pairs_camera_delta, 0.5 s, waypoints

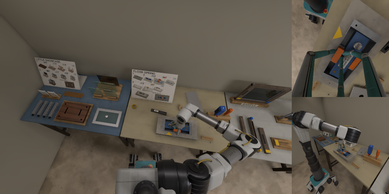R 260 281 1106, 2 54 84, 16 -84 53, 20, tips 0 -23 200, 9 9 198, -10 9 198. Base. Camera 1159, -1 -50 -87

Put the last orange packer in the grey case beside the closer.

position x=+0 y=+0 z=+0 grip=+18 thumb thumb_x=+0 thumb_y=-6 thumb_z=+0 index index_x=+12 index_y=+5 index_z=+1 middle middle_x=-11 middle_y=+5 middle_z=+1 | base forward=+0 left=+0 turn_left=+0.0
